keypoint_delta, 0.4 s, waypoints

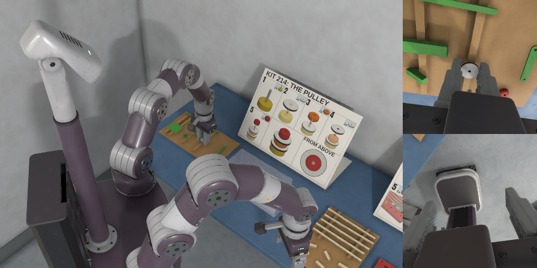R 228 1086 638, 0 100 0, 23 0 -97, 94. L 2 1291 1280, -1 100 -1, 74 0 -67, 24. Base. Camera 1319, 0 70 71, 100 0 0

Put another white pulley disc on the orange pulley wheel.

R500500500 L500477448481499515517499483 B500500500
